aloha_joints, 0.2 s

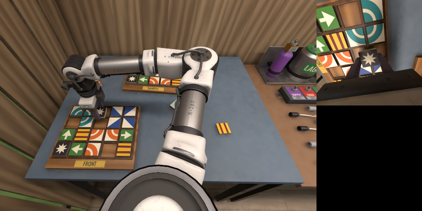R joints 23 96 -93 113 -86 84 -2, 624 249 71, 1 0 -100, 100 3 1, 49. Torso joints 630. Base. Head 0 52. Camera 245 0 594, 62 0 -79, 0 -100 0
[0.407, 1.680, -1.631, 1.975, -1.507, 1.470, -0.038, 0.45, 0.630, 0.000, 0.000, 0.000, 0.001, 0.907]

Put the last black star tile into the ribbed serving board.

[0.413, 1.677, -1.643, 2.045, -1.519, 1.457, 0.052, 0.36, 0.630, 0.000, 0.000, 0.000, 0.001, 0.908]
